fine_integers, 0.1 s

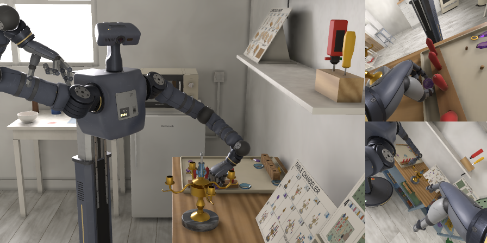R 220 -460 607, 0 0 -100, 50 87 0, 96, tips 15 -12 123, 24 106 124, 6 107 125, -10 40 66, -21 39 60. L 392 302 36, -13 12 -98, 64 76 1, 17, tips 15 -24 124, 15 -67 125, 6 -44 65, -10 -41 58, -21 -41 53. Base. Camera 1294 -1252 829, -56 79 -26, 81 58 1
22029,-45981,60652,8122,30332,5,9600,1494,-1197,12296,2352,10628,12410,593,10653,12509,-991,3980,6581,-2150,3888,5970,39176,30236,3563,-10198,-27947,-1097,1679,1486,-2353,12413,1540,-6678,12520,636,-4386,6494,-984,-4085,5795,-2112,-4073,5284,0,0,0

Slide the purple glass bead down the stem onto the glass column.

21998,-45985,60660,8122,30329,7,9600,1496,-1204,12294,2369,10592,12388,590,10669,12506,-1001,3982,6532,-2091,3888,5933,39622,29068,6353,-9597,-28223,-1104,179,1589,-3572,12109,1640,-5578,12220,636,-4486,6294,-984,-4185,5595,-2112,-4173,5084,2,4,-5
